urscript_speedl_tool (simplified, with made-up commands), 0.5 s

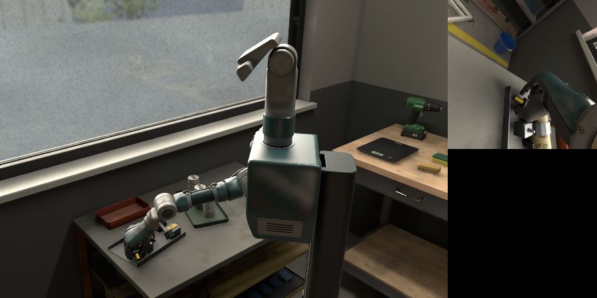R -296 960 1273, -9 97 23, -91 1 -42, 16, tips 15 25 124, 15 68 126, 6 43 75, -10 40 66, -22 39 59. Base. Camera 1800, 0 39 92, 100 -1 0

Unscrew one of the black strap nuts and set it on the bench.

speedl(in_tool([-0.001, 0.000, 0.001, 0.00, 0.00, 0.00]), a=5)
rq_move(234)
set_thumb([0.000, 0.011, -0.001])
set_index([0.000, -0.011, -0.001])
set_middle([0.000, 0.000, 0.000])
set_ring([0.000, 0.000, 0.000])
set_little([0.000, 0.000, 0.000])
set_base([0.000, 0.000, 0.000])
